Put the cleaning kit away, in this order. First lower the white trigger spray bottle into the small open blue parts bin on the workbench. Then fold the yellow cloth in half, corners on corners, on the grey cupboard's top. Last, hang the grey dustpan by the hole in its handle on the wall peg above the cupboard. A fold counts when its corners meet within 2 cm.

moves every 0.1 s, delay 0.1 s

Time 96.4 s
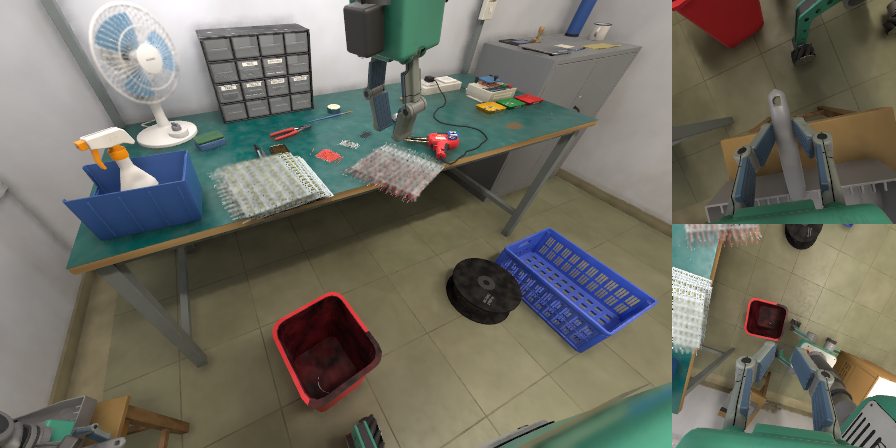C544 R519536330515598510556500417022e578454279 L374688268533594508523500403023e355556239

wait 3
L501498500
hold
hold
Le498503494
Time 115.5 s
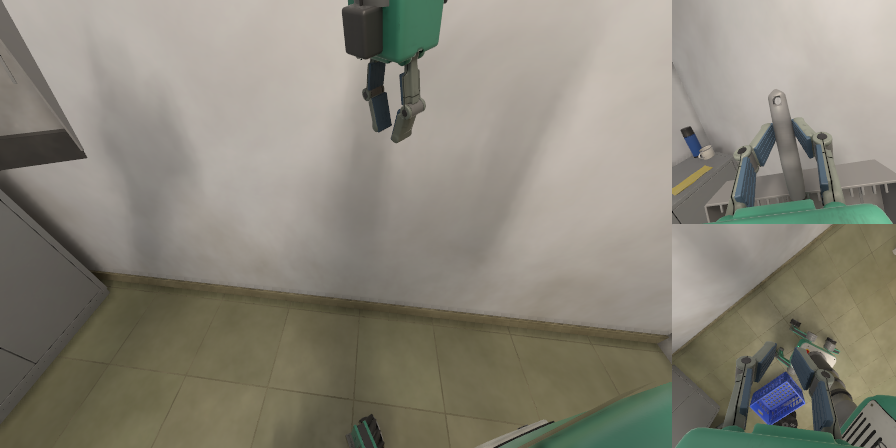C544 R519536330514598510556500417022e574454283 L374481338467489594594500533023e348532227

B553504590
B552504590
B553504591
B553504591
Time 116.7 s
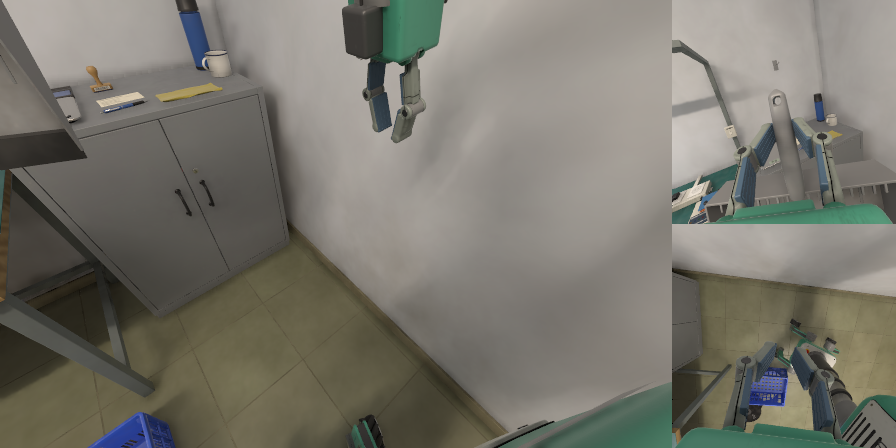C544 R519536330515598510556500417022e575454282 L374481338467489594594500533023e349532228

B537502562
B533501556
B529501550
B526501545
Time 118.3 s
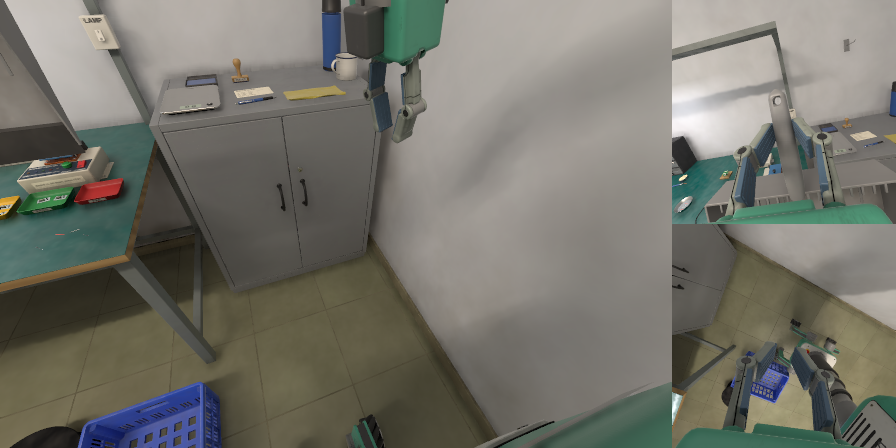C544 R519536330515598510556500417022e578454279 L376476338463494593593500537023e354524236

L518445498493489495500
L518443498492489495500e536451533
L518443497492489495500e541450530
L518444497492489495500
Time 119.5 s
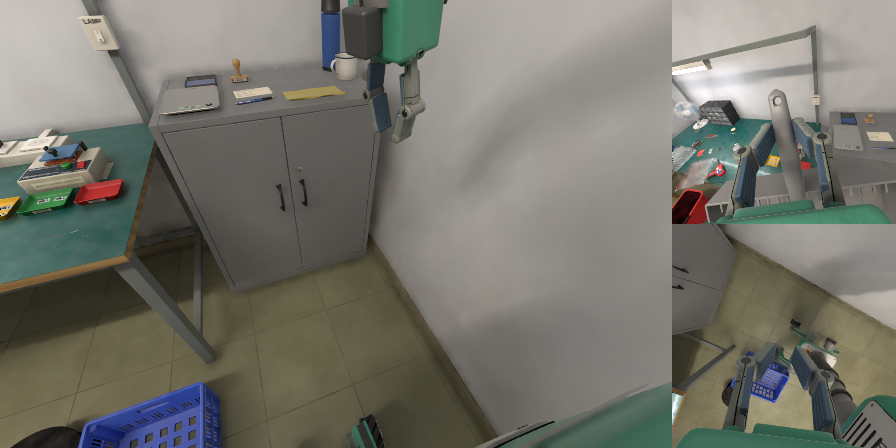C544 R519536330515598510556500417022e577454279 L390430337436522573575500566023e390482254

hold
hold
L501498498
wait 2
B502500500
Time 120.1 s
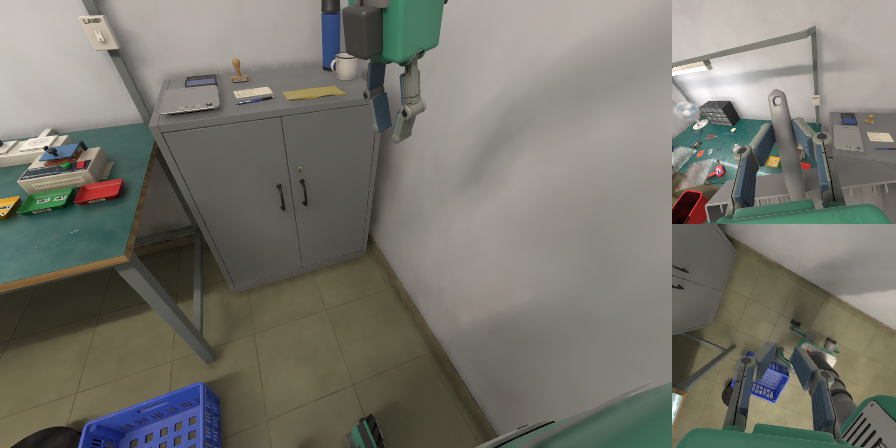C544 R519536330515598510556500417022e577454279 L389430337436522574575500566023e390482254

L501498498 B507500498
B514501495
B522501492
B530502490
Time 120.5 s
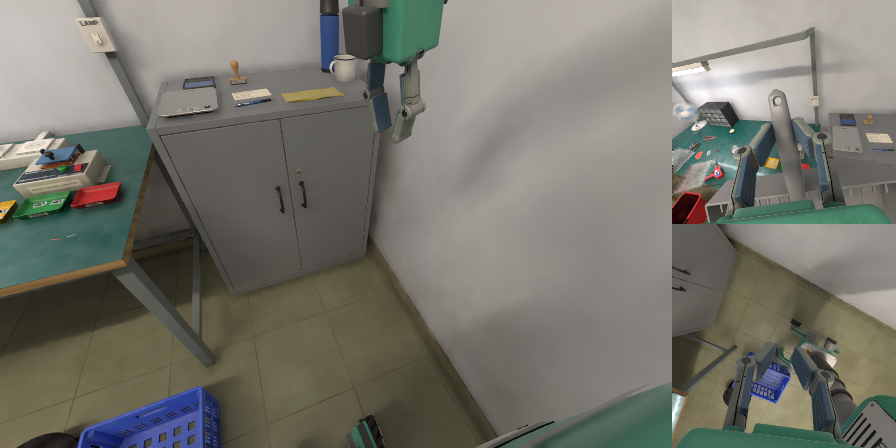C544 R519536330514598510556500417022e577454279 L389430337436522574575500566023e390482255

B538502488
B544502485
B550502483
B556502481
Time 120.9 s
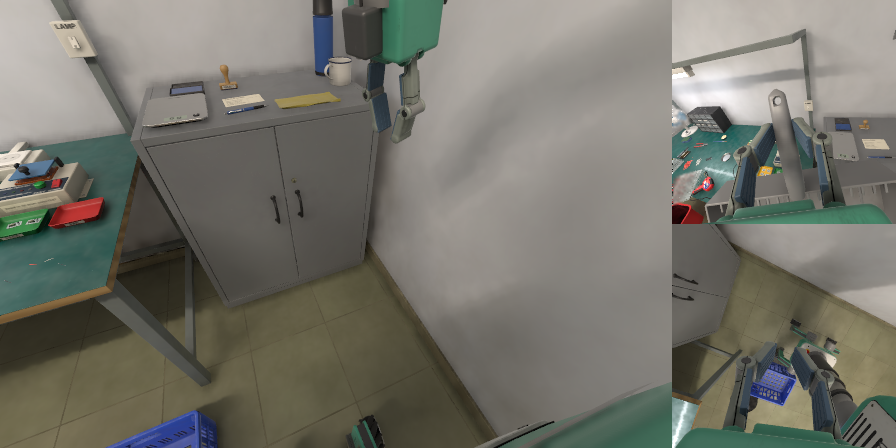C544 R519536330515598510556500417022e577454279 L389430337436522574575500566023e390482255

B561503479
B565503477
B570503476
B573502475
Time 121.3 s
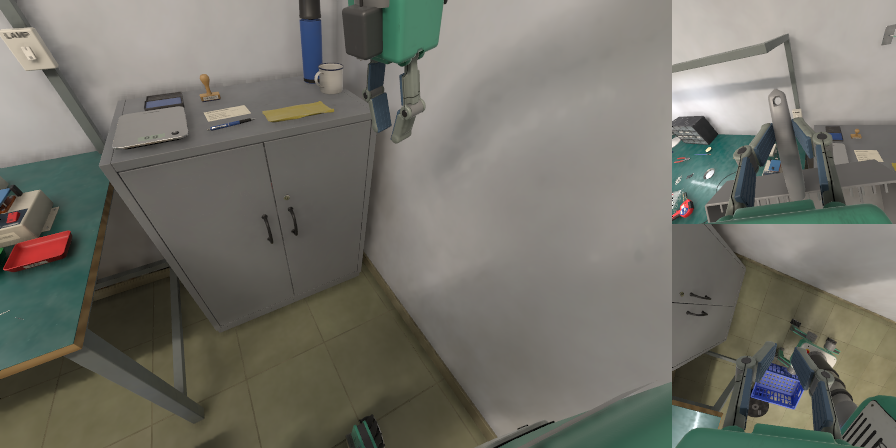C544 R519536330514598510556500417022e578454277 L389430337436522574575500566023e391482250

B574502475
B576503474
B576503474
B577503473
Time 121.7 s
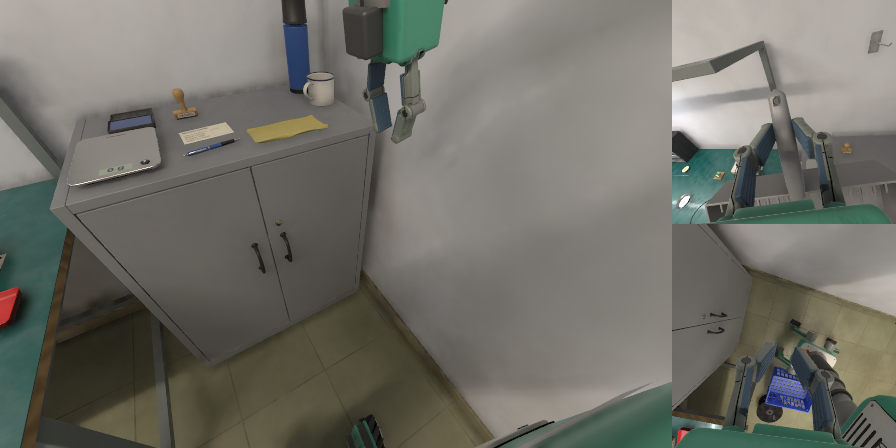C544 R519536330514598510556500417022e578454279 L390430337436522574575500566023e390482254

B575502474
B574503474
B571503476
B568503477
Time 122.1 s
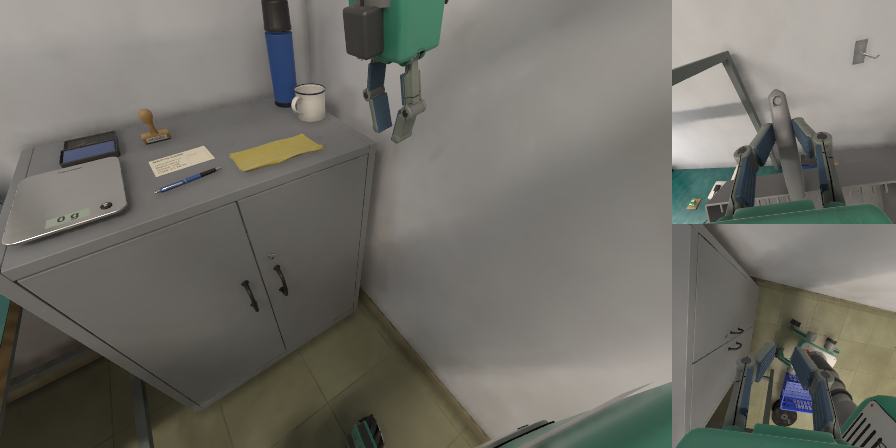C544 R519536330514598510556500417022e578454279 L390430337436522574575500566023e390482254

B563502478
B559502479
B553502481
B548502484
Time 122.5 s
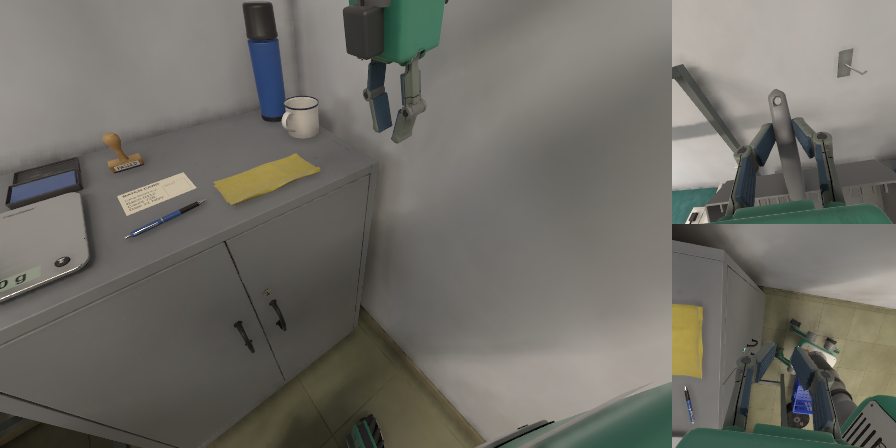C544 R519536330515598510556500417022e578454278 L389430337436522574575500566023e390482254

B541502486
B534502489
B526501491
B518501493
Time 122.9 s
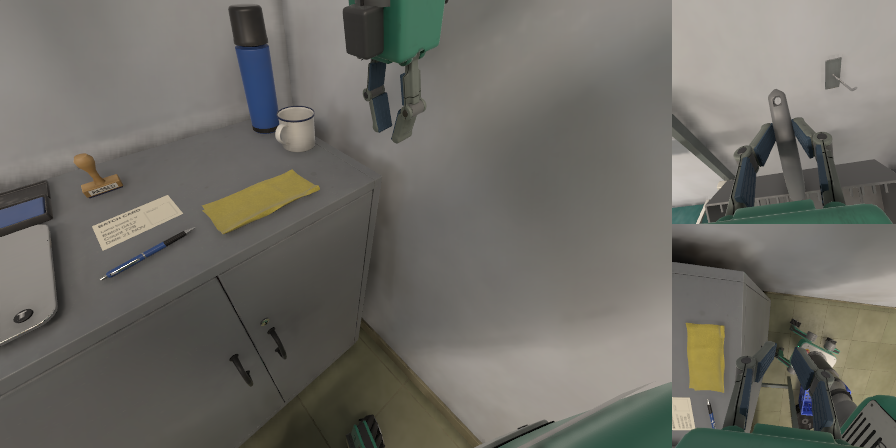C544 R519536330515598510556500417022e578454277 L389430337436522574575500566023e391482252

B511501496
hold
hold
hold
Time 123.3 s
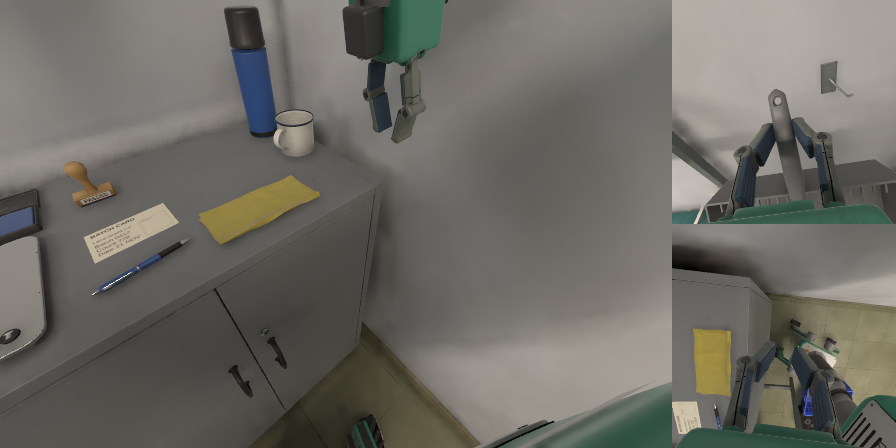C544 R519536330515598510556500417022e578454278 L389430337436522574575500566023e390482254

hold
hold
L506501507
L512503514
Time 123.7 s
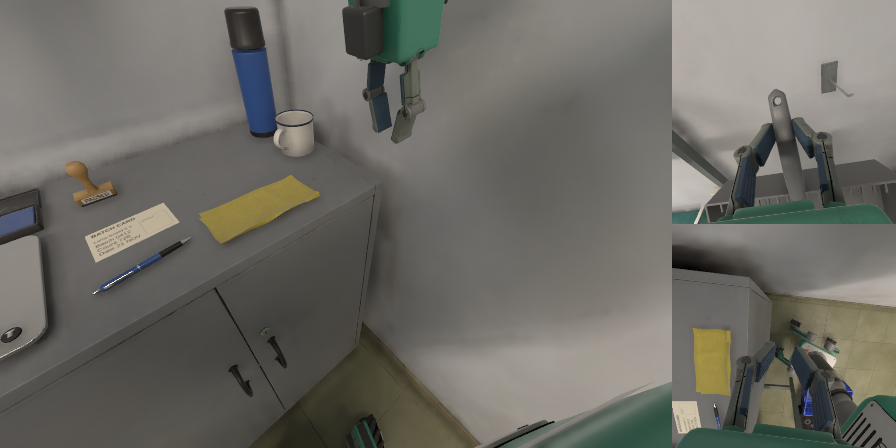C544 R519536330515598510556500417022e577454279 L390430338436522574575500566023e391482255

L519506524
L522508530
L523509532
L521508529
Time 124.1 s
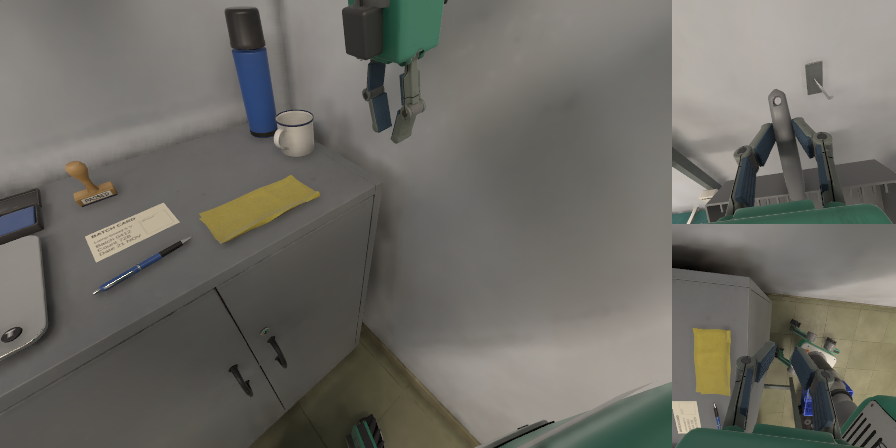C544 R519536330515598510556500417022e577454279 L397434349436522573575500566023e399482261

L517506522
L512504514
L506501506
hold
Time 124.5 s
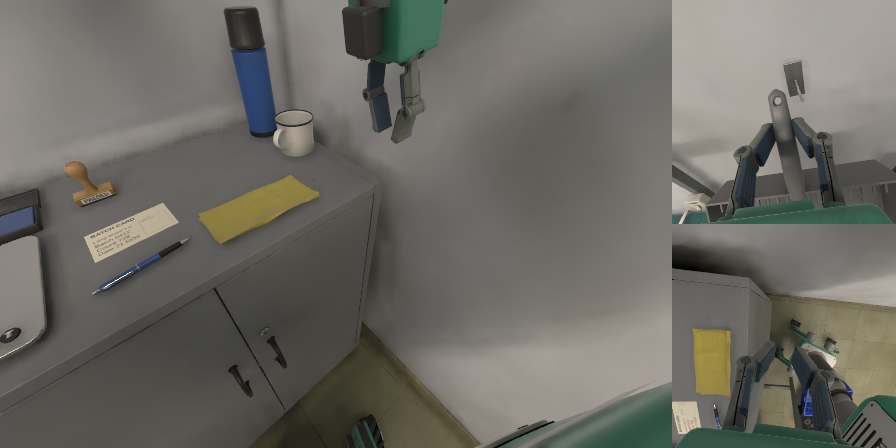C544 R519536330514598510556500417022e577454279 L402436357436522573575500566023e405482264

hold
hold
hold
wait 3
L502501503499500499500
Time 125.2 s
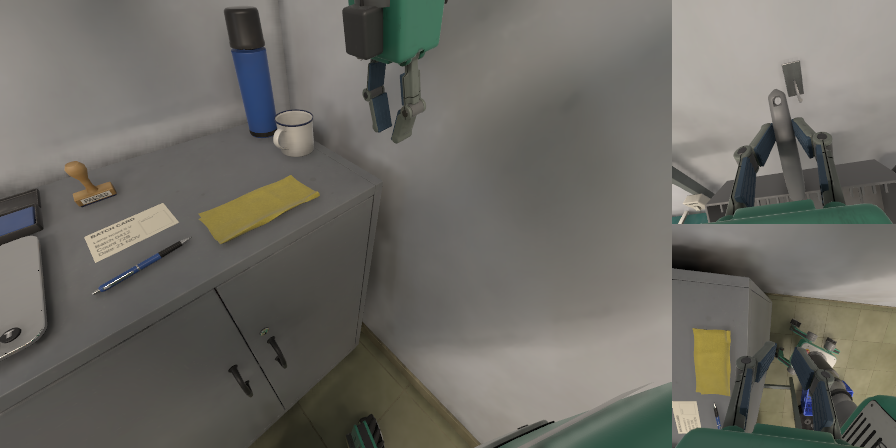C544 R519536330514598510556500417022e577454279 L402436357436522574575500566023e405482264

L504504509
L506506514
L506506514
L505505512
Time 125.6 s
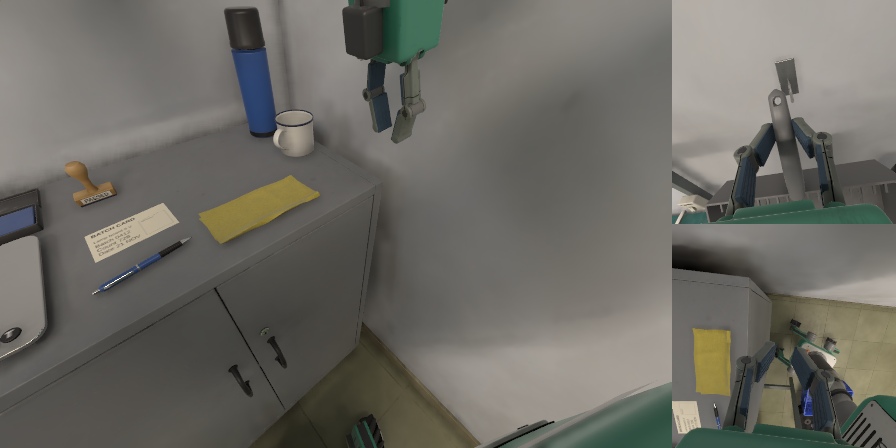C544 R519536330514598510556500417022e577454279 L403438361436523573575500566023e408483266

L504503509500501500500
L502501504
hold
hold
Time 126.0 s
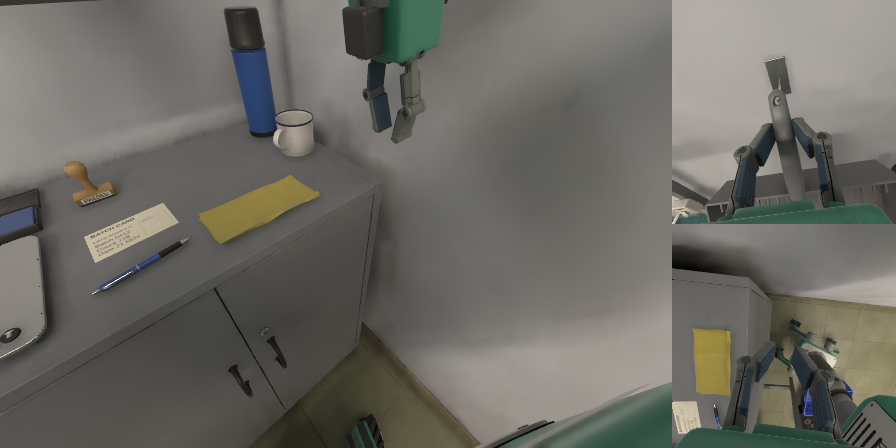C544 R519536330514598510556500417022e577454278 L405440365437523574576500565023e410484268

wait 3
L499499499
L498500500
L497501501
L497501501
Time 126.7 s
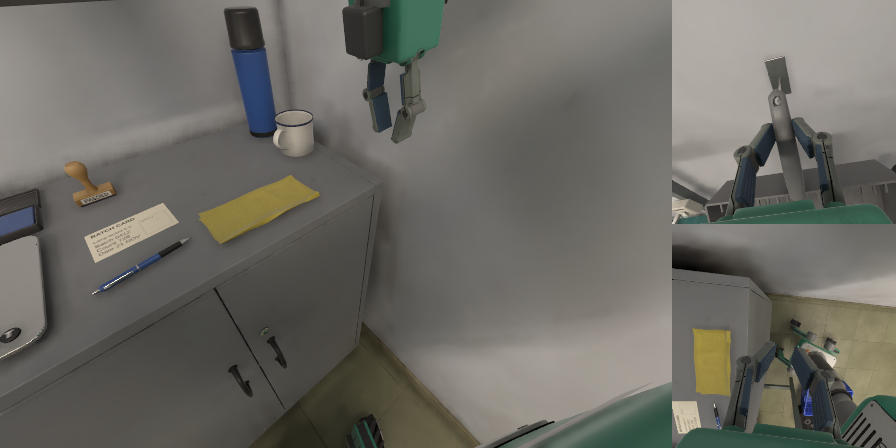C544 R519536330514598510556500417022e577454279 L404441366437523574576500565023e410484268

L497500501
L497500501
L497501501
L497501501500499500500
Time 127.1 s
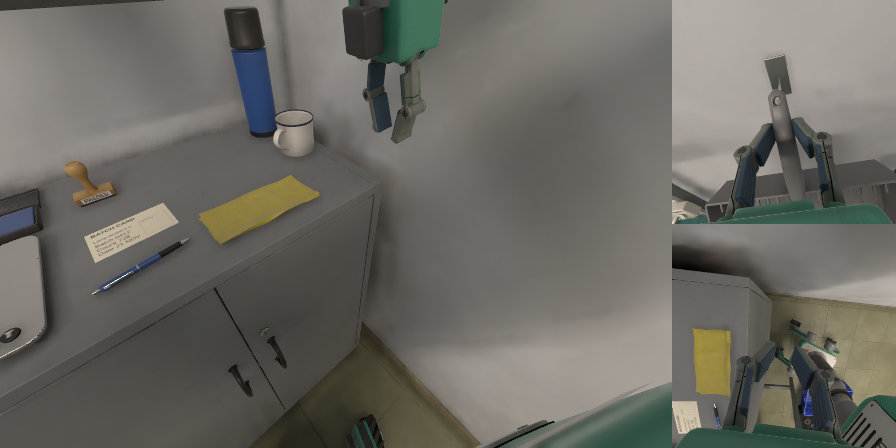C544 R519536330514598510556500417022e577454279 L403442367437523574576500565023e410485269

L497501501501499501500
L498501501501500501500
L498502501501501501500
L497502501502500501500
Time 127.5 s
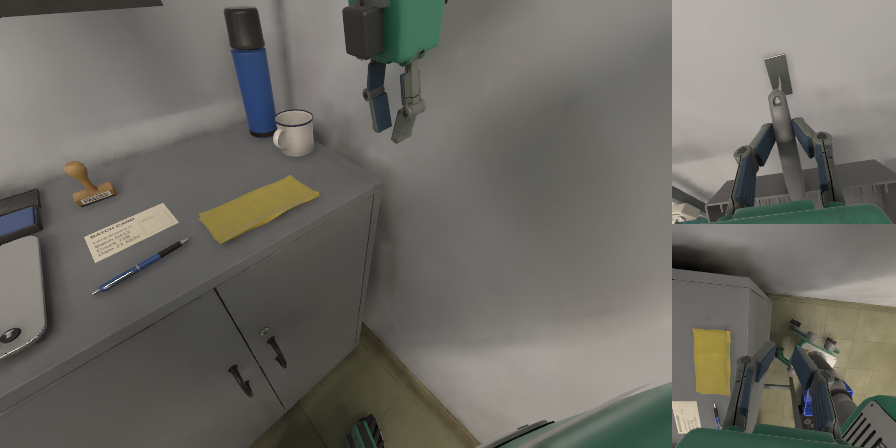C544 R519536330514598510556500417022e577454278 L402443368436521574575500566023e409486269

L497502501502500502500
L497501501502500502500
L497500500503500503500
L498500500505500504500
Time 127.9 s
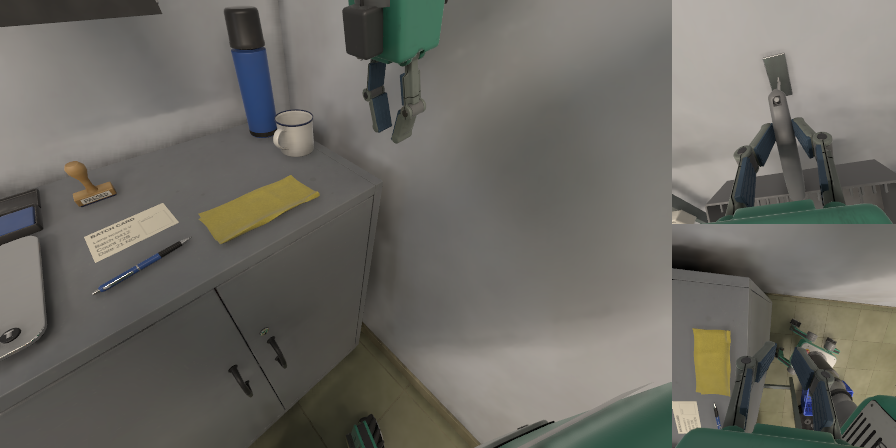C544 R519536330514598510556500417022e577454278 L400444370435517574576500566023e406488269

L498501501506500505500
L497501502506500505500
L498500501506500505500
L498500501505500505500
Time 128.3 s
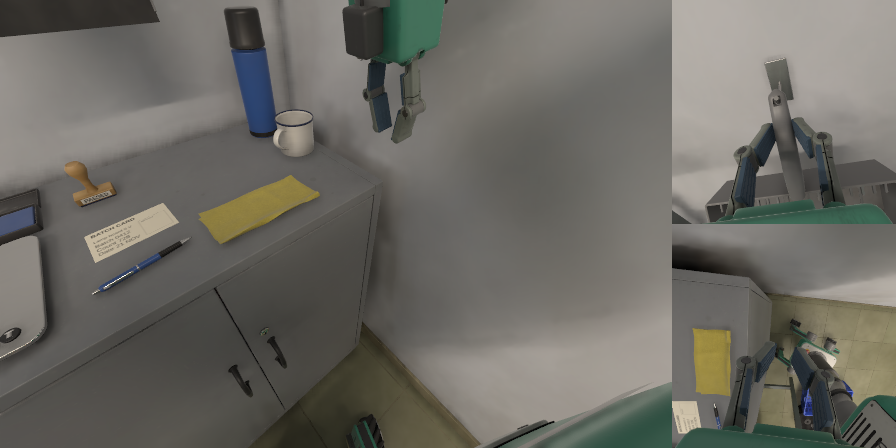C544 R519536330514598510556500417022e577454278 L399445371435506575575500566023e401491269

L498500501505500505500
L497500501505500504500
L496500502505500504500e494510503
L497499502504500504500e496510504
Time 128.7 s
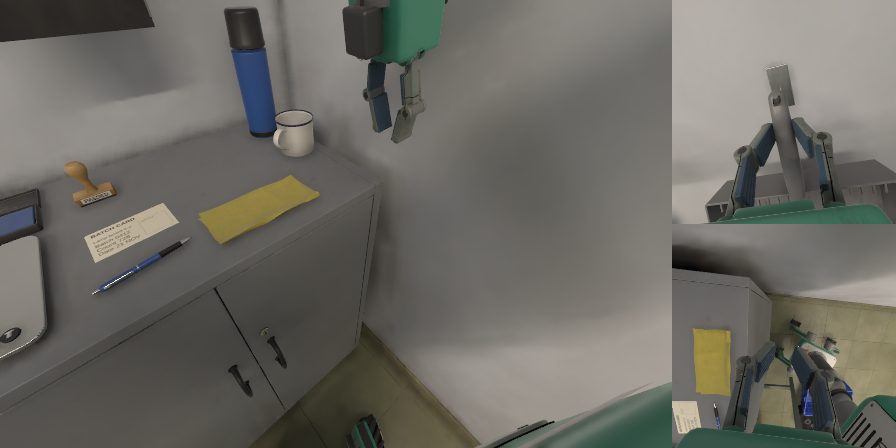C544 R519536330514598510556500417022e577454278 L398446372435495575576500566023e397494270

L497499502504500504500
L498499501504500503500
L498499501504500503500
L497499502
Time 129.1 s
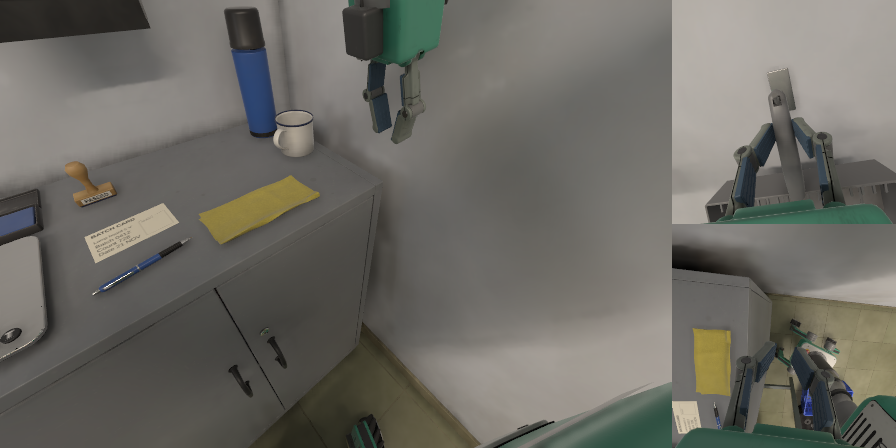C544 R519536330514598510556500417022e577454279 L397446373435487575576500566023e395497270

L497499502501500501500
L497499502501500500500
L497499502501500501500
L497499502501500501500
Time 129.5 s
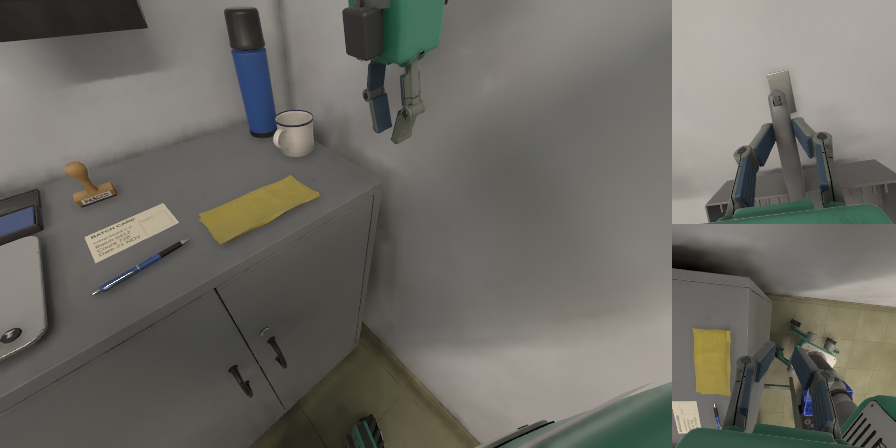C544 R519536330514598510556500417022e577454279 L396447375435485575576500565023e395498271

L497499502501500501500
L497498502
L497498502501500501500
L497499502
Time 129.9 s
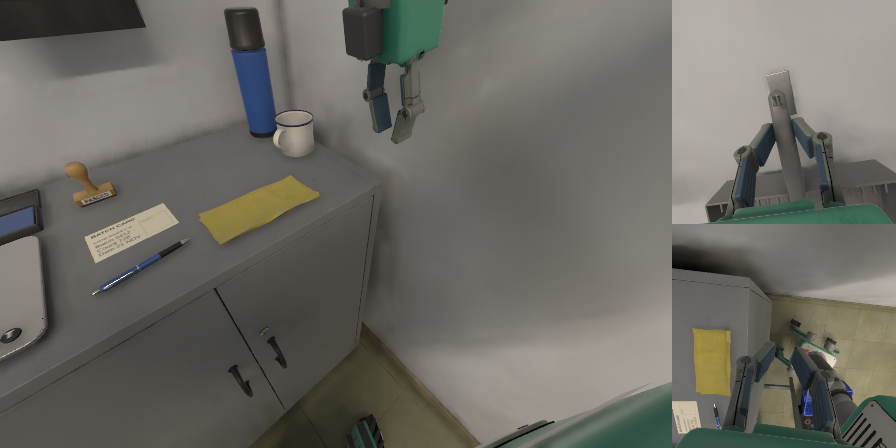C544 R519536330514598510556500417022e577454279 L394447376436483575576500565023e395498271

hold
hold
hold
L500499498501500500532
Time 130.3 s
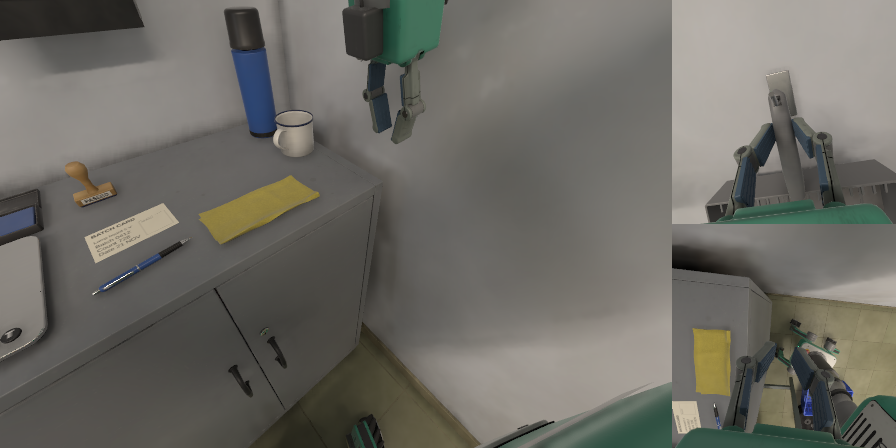C544 R519536330514598510556500417022e577454279 L394447377436482574576500565023e395498271

hold
hold
hold
hold
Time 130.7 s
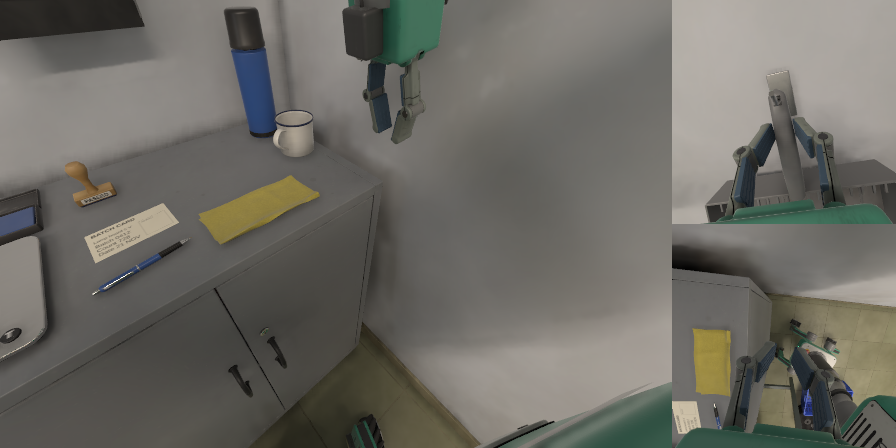C544 R519536330514598510556500417022e577454279 L394447377436481574576500565046e395499271

hold
hold
hold
L503498494
L508498486
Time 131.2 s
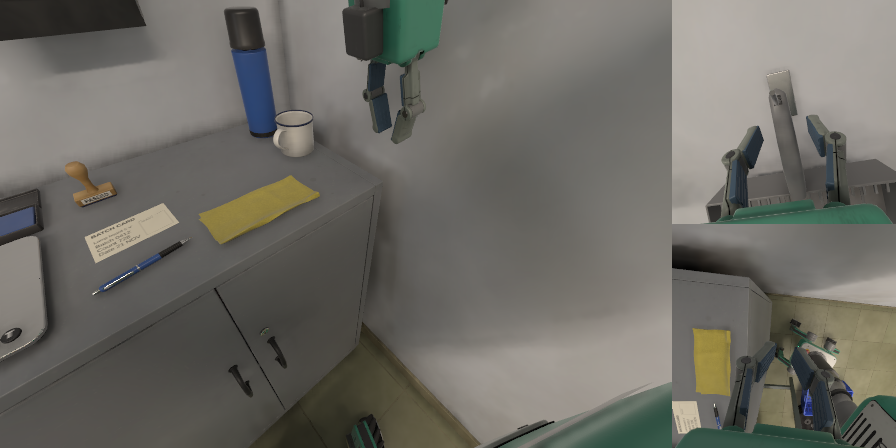C544 R519536330514598510556500417022e577454279 L394447377436481574576500565055e394499271

L515498474
L520498464
L523497459
L523497459
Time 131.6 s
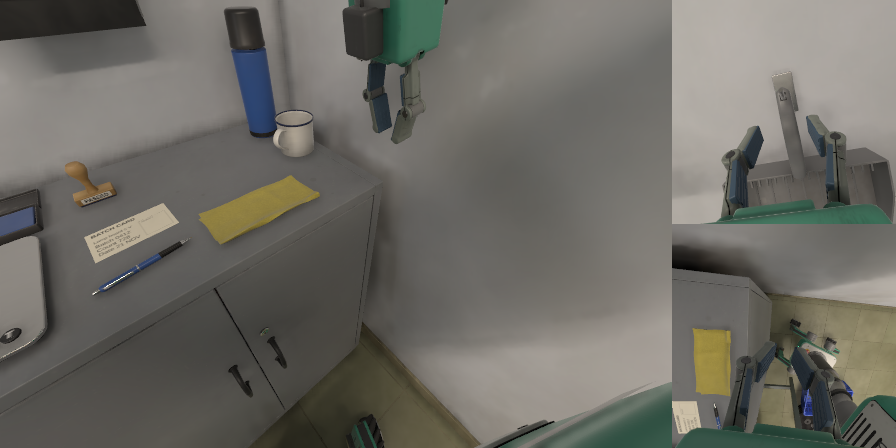C544 R519536330514598510556500417022e577454279 L400447366436481574576500565055e389498266

L521498465
L515499474
L509499484
L504498492
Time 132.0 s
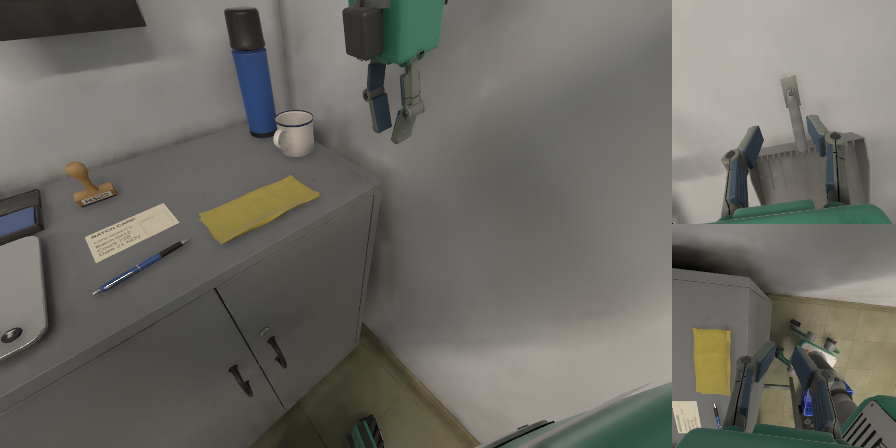C544 R519536330514598510556500417022e577454279 L407447354436481574576500565055e386496263

hold
hold
hold
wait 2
L501498500
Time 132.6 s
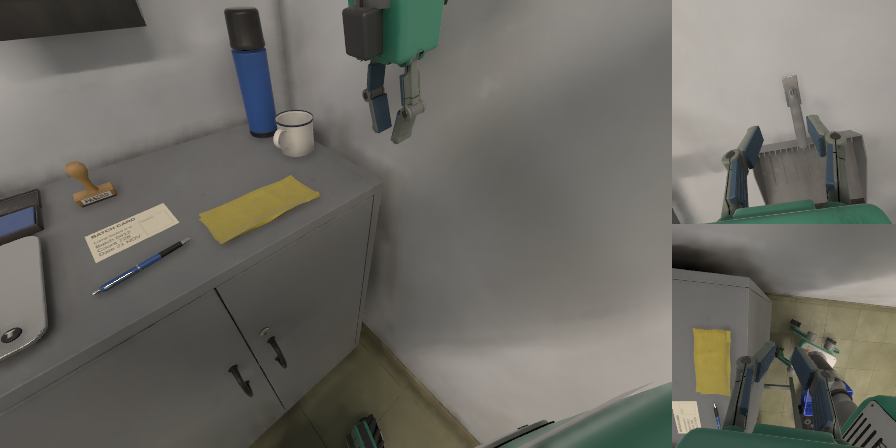C544 R519536330514598510556500417022e577454279 L408447353436481574576500565055e386496263

hold
hold
hold
hold
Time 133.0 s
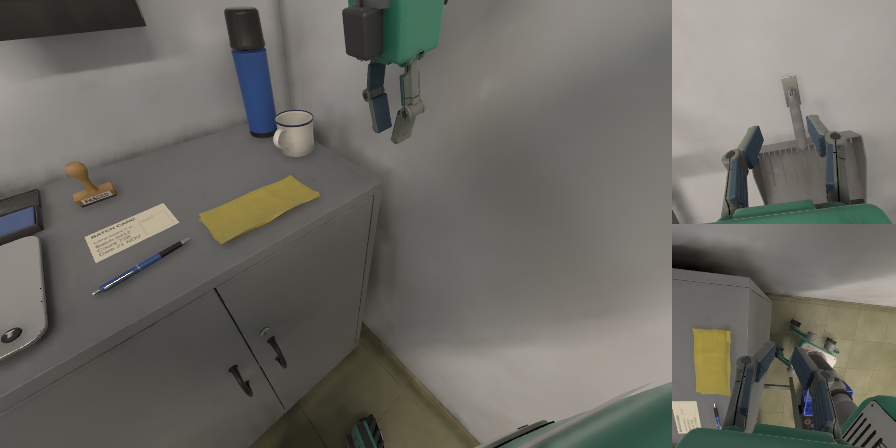C544 R519536330514598510556500417022e577454279 L408447353436481574576500565055e387496264

hold
hold
hold
hold
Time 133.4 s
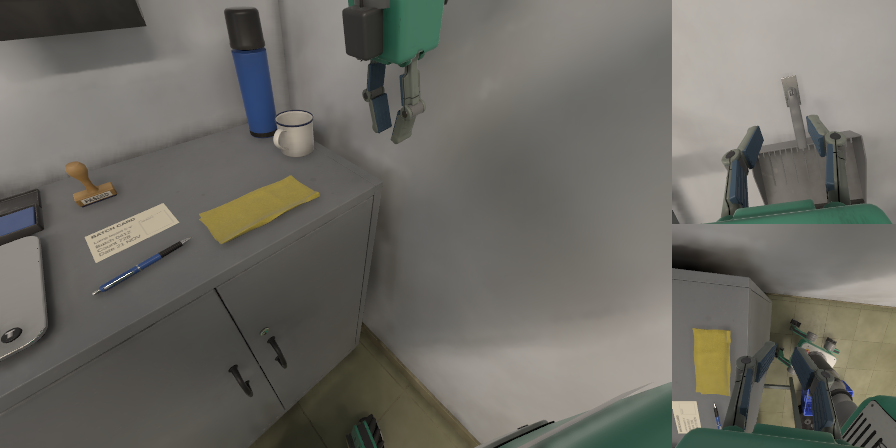C544 R519536330514598510556500417022e577454279 L408447353436481574576500565055e387496264

hold
hold
hold
hold
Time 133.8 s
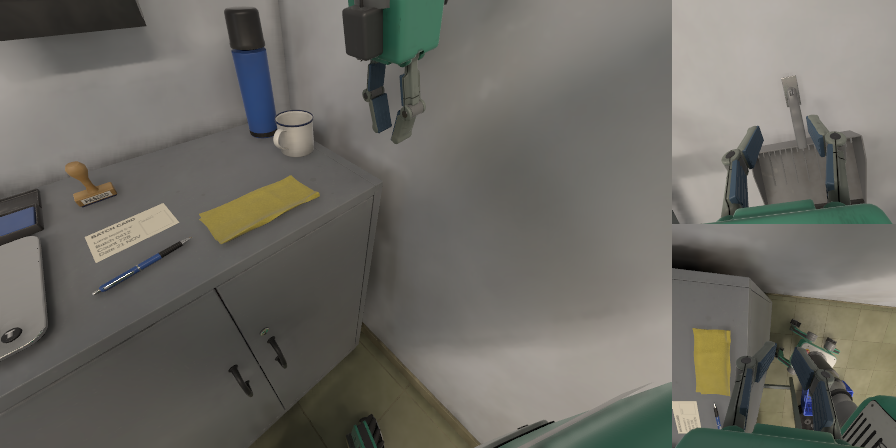C544 R519536330514598510556500417022e577454279 L408447353436481574576500565055e387496264

done
